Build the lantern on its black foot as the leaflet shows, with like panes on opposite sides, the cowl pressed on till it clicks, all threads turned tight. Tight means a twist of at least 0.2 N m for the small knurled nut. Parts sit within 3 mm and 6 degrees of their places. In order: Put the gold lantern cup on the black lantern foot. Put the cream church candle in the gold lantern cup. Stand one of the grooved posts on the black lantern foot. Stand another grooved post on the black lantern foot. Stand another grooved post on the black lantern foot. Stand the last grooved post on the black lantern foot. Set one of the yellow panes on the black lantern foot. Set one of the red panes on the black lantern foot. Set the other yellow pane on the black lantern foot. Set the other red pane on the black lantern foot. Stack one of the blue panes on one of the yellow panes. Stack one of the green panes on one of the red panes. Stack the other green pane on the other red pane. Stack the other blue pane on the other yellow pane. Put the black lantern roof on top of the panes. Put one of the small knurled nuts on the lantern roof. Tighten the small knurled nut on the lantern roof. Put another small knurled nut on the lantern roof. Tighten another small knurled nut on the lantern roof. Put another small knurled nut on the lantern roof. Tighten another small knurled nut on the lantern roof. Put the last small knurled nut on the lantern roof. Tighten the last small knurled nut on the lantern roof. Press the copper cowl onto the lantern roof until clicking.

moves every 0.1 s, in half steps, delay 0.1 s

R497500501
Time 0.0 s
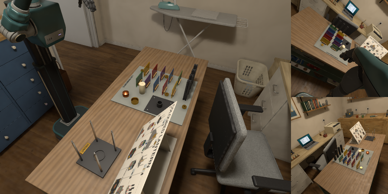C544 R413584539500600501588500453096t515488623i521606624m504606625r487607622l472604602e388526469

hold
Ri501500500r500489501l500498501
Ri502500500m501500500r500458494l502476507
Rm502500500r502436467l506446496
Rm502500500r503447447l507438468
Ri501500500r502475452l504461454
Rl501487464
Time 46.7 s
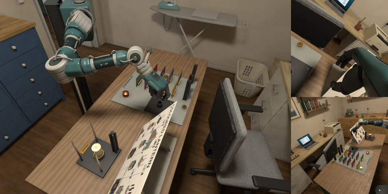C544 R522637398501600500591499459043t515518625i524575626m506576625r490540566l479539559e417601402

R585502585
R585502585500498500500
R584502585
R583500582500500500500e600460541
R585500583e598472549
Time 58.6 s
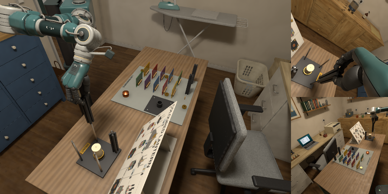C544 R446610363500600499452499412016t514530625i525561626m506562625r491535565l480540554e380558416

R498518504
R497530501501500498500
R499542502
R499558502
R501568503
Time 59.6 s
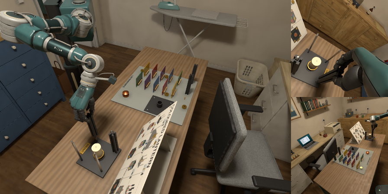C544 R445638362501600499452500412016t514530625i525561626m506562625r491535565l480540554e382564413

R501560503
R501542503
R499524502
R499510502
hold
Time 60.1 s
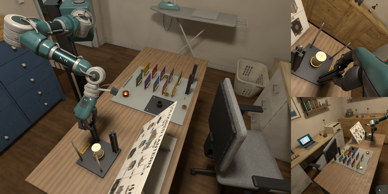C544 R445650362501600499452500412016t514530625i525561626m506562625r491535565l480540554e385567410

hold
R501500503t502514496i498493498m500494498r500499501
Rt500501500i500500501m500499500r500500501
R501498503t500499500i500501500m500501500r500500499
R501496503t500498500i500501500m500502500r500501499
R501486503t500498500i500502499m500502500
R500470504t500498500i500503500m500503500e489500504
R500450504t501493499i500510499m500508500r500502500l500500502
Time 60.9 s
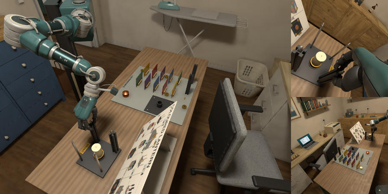C544 R446649362501600499452500412021t514527625i525563626m506564625r491535565l480540554e385566411

R504434506498498499500t501491499i499512499m500511500l500499502
R517424515500492500500m500508500l500499503
R535426528499486502500r500502500
R562448546499478502500m500501500l500500502
R583476562500470500500
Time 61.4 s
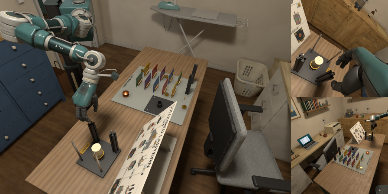C544 R449632365501600499456499410041t515519624i524575625m506575625r491537565l479539557e382563413

R595496570500464500500r499502500l500500502
R600504574500462500500
R600506574500464500500r499501501e565536471
R600506574500464500500r500501501
R600508574500462500500
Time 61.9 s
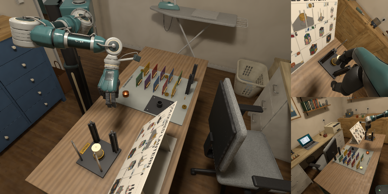C544 R474630383501600499486499401042t515518624i524576625m506575625r490539565l479539559e395568407

R598508574500462500500
R598506574500464500500
R598506574500464500500
R598506574500464500500
R596506573500464500500
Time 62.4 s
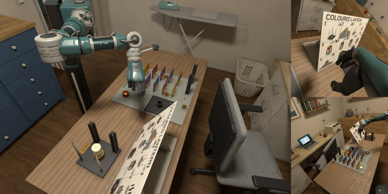C544 R504632404500600499524499403042t515518624i524576625m506575625r490540566l479539560e421584402

R596506573501464498500
R596506573501462498500
R598506574501462498500
R598506574500464500500
R596506573498464499500e582540537
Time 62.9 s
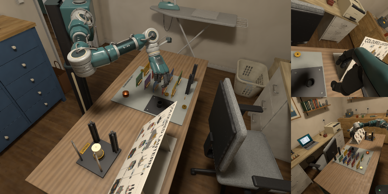C544 R528634421500600499552500415042t515518624i524576625m506575625r490540566l479539560e440598406

R596504573499464497500
R596504573501464498500
R596506573501464498500
R596508573501462498500
R593508569501464498500
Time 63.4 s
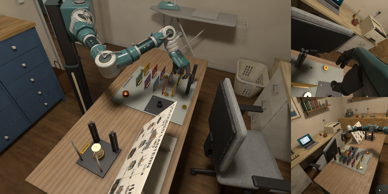C544 R555636441499600499578500437042t515518624i524576625m506575625r490540566l479539560e463607419

R583512562501468498500
R567518550499474497500
R537524529499486497500
R511524510
R498516499501500498500
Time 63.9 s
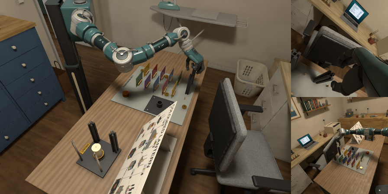C544 R575641455499600499591500459043t515518624i524576625m506575625r490540566l479539560e477610433

hold
hold
R496500503
Rt500502500i500498500m500497500
R494508504t500504500i500495500m500495500
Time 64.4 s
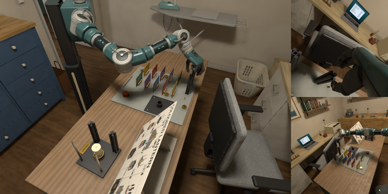C544 R575643455500600499591500459043t515518624i524576625m506575625r490540566l479539560e477611433

R493516505499498502500m500495500
R494526504t500504500i500495500m500495500
R496532503t500503500i500495500m500495500
R497532501t500503500m500495500e496504498
R496524503t500503500i500496500m500495500e496502498
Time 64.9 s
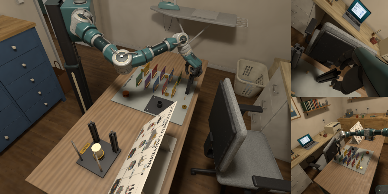C544 R574648455499600499592500460031t515523624i524569625m506568625r490540566l479539560e476613433

Rt500503500i500495500m500495500
R496502503t500503500m500495500
Rt500503500i500495500m500495500
Rt500504500i500495500m500494499
Rt500501500i500495500m500500499
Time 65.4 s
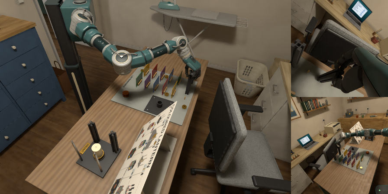C544 R574652455499600499592500460021t515526624i524563625m506562626r490540566l479539560e475614432

Ri499499500m500498499
Rt501510498i499497499m500495498r500500499l500500499
Rt502520494i498492497m499490496r500500497l500500497
Rt503527491i498488495m499487494
Rr500500497
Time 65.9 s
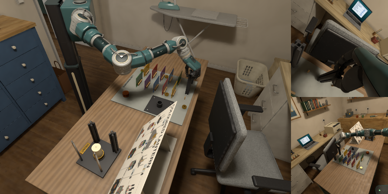C544 R574652455499600499592500460017t515528624i524560625m506560625r490540565l479539559e475614432

Ri498487495m500487494r500500497l501501498
Ri498488496l501501498
Rm499487495r500500497l501501498
R495496502t502525491r500500497l500500498
hold
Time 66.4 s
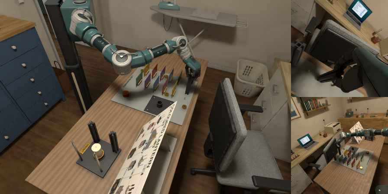C544 R574652455499600499592500460016t515528624i524560625m507559625r490540560l479540555e475614432

Rr500501497l500500498
hold
hold
Rr499498503l500501499
hold
hold
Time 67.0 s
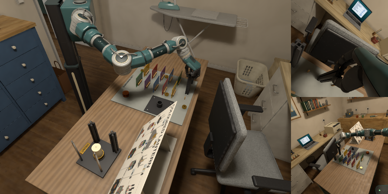C544 R574652455499600499592500460016t515528624i524560625m506559626r490539559l478541552e475614432

Rr500498503
hold
Rr500498503
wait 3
R496484503
R496468500
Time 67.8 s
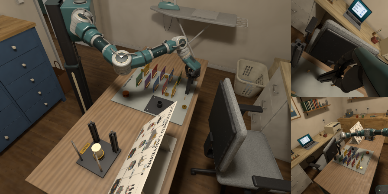C544 R574652455499600499592500460016t515528624i524560625m506559626r490536563l478541552e475614432

R494446499
R489430495
R478420481
R465422463
R444438442498502499500
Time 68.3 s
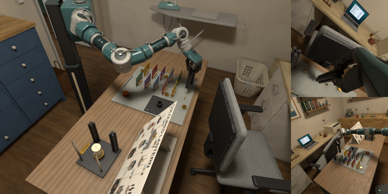C544 R572638454499600499592500460016t515529624i524560625m506559626r490536563l478541552e475609430

R427456425
R417468414
R416472411
R416476411
R415478413
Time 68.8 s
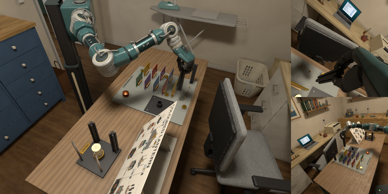C544 R554626433500600498591499459016t515529624i524560625m506559626r490536563l478541552e457603414

R415476413500502500500
R416474411
R416476411
R416476411
R416476411e403446494
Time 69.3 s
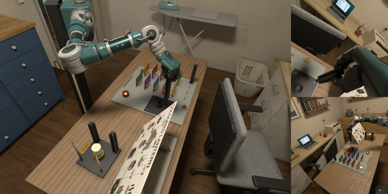C544 R532621409500600499591499458016t515529624i524560625m506559626r490536563l478541552e429589403

R416476411
R416476411502502501500
R416476411
R416476411
R416474411
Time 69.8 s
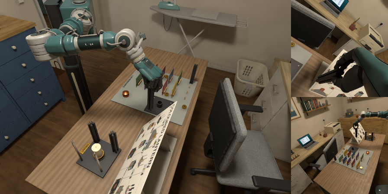C544 R509615384500600499590500457016t515529624i524560625m506559626r490536563l478541552e405576403

R416476411
R416476411
R419476410500502500500
R419474410
R418476412
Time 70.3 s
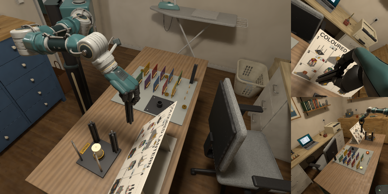C544 R487609359501600500590499457016t515529624i524560625m506559626r490536563l478541552e392574406

R418476412
R419474410
R422476414500502500500
R430488424
R444502437
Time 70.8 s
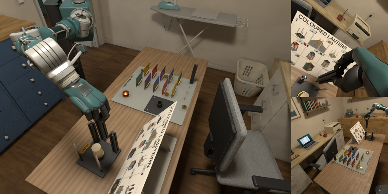C544 R463602332501600500590499456016t515529624i524560625m506559626r490536563l478541552e394576405

R470516466
R490524493
R500516504
hold
hold
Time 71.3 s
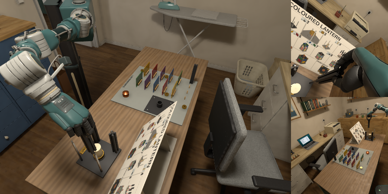C544 R457606326501600500590499456016t515529624i524560625m506559626r490536563l478541552e396578405

hold
hold
R504500506
hold
hold
hold
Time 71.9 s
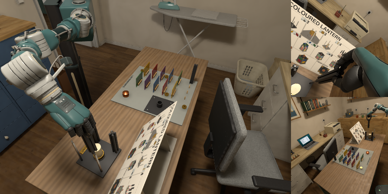C544 R457607326501600500590499455016t515529624i524560625m506559626r490536563l478541552e396578405

R503500504498498499500
R504502500498494499500
R505506498500494500500
R504508500500494500500
R503508504
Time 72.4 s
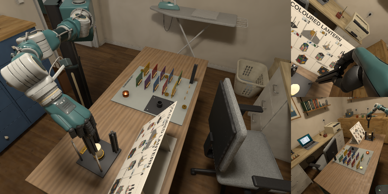C544 R458608325501600499591499458016t515529624i524560625m506559626r490536563l478541552e398579404

R500506504
R500506504
R500506504
R500504504
hold
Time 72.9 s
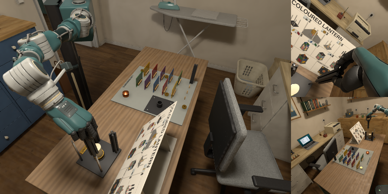C544 R458610325501600499592499460016t515529624i524560625m506559626r490536563l478541552e398580404

hold
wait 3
R499498506
hold
hold
hold
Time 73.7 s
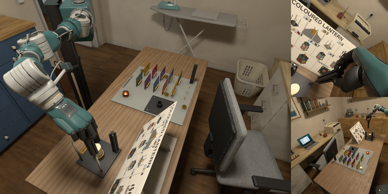C544 R458610325501600499591499460016t515529624i524560625m506559626r490536563l478541552e398580404

R501506507
R500518509497500501500
R501530512495500502500
R502542510495500502500
R501558507
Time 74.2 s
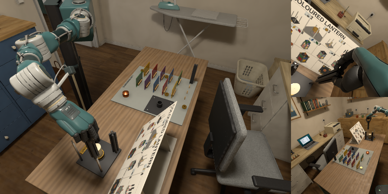C544 R458615326500600497592499460016t515529624i524560625m506559626r490536563l478541552e395582404

R500568504
R500572504
R500572504
R500572504
R500572504
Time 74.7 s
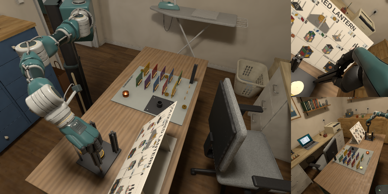C544 R458635326500600496591499460016t515529624i524560625m506559626r490536563l478541552e391588405

R500568504
R501560503
R501542503
R502524505
hold
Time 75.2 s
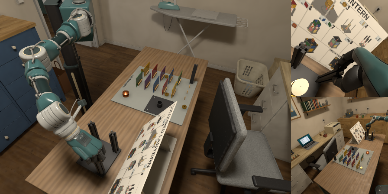C544 R458650326500600496592499460016t515529624i524560625m506559626r490536563l478541552e392594405

R500500504
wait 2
Rt501519494i498491497m500490496r500499501
R500498504t500506499i499497499m500497499
Rt500499500i500501500m500501500r500501500
R500494504t500499500r500501499
R500484504t500499500i500502500m500502500
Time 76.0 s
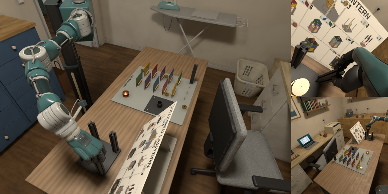C544 R458651326500600496592499460019t515527624i524561626m506560626r490536564l478541552e392594405

R500470504t500498500i500502500m500502500
R500454504t500495500i500507500m500507500r500501500l500499501
R504440511t500490500i500512500m500513499l500499504
R522440533t500492500i500511500m500512499r500502500l500499503
R542448556t500496500
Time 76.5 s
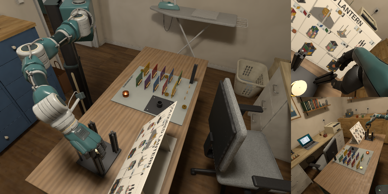C544 R459640327500600496591499460036t515520624i524571626m506570626r490537563l478540554e391591405

R562468579r500501501l501498503
R573488593r500501501
R579498600l501499503
R579500600r500501501
R579500602r500501501l500500501
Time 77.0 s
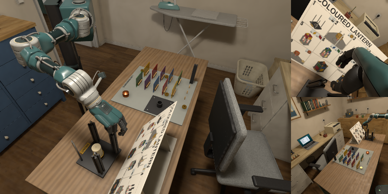C544 R477634349500600496592499460042t515518624i524575626m506575625r490539564l479538558e387584406

R579498602l500500501
R579498600r500501501l500500501
R577498599
R577498599
R579498600
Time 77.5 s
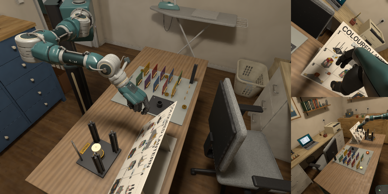C544 R498634375500600496592499460042t515518624i524575626m506575625r490540566l479539559e394580405

R579498600
R577498599
R577498599503500499500
R577498599
R577498599
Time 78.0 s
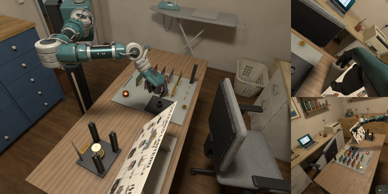C544 R520634401500600498592499460042t515518624i524575626m506575625r490540566l479539559e412584402

R576496596
R576496596
R575496598
R577496599501502498500
R577496599e604522541
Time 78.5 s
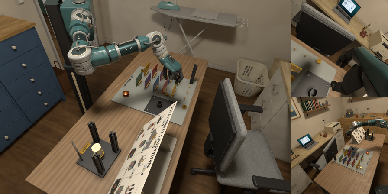C544 R541633427500600498592500460042t515518624i524575626m506575625r490540566l479539559e439594405

R575496598e602520551
R576494596e598516558
R575500598
R575496598
R575498598
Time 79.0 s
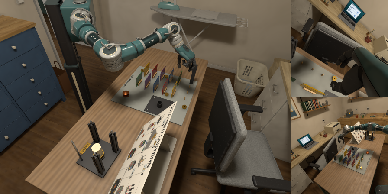C544 R563633453500600498591499459042t515518624i524575626m506575625r490540566l479539559e466599420

R575498598501500498500
R577498599
R572502595
R558524574
R538542549501500498500
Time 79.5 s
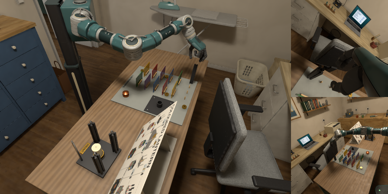C544 R583634478500600499591500459042t515518624i524575626m506575625r490540566l479539559e487600445

R516546523
R503534508
R497518501e501506503
Re502496501
hold
